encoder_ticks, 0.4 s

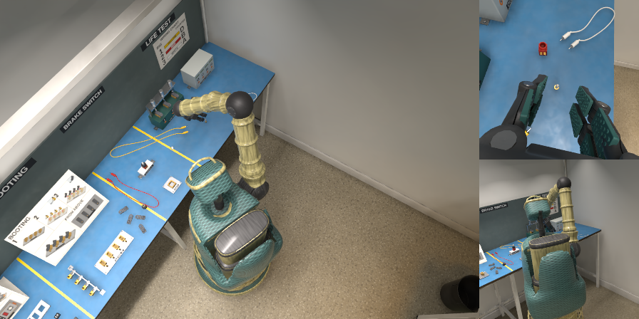R joints 163 7 15 121 -52 -55 123, 628 -247 134, 15 -48 -87, -96 -27 -2, 48. Torso joints 463. Base. Camera -419 204 1847, 35 -25 -90, -59 -80 -1
3905,2126,2220,3424,1452,1419,3442,48,463,0,0,2048

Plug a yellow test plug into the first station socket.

3861,2166,2245,3380,1564,1441,3519,48,463,0,0,2048
